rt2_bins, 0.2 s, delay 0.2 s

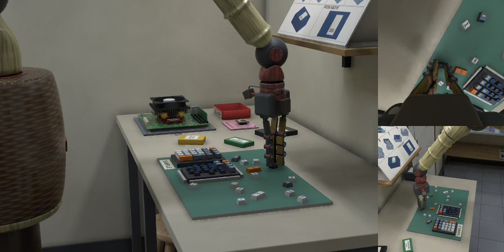R 732 -74 34, 2 0 -100, -86 -51 -1, 15. Base. Camera 131 -1502 483, 25 94 -23, 96 -26 -3

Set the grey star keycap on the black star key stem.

0 97 125 142 128 129 174 230 128 128 128
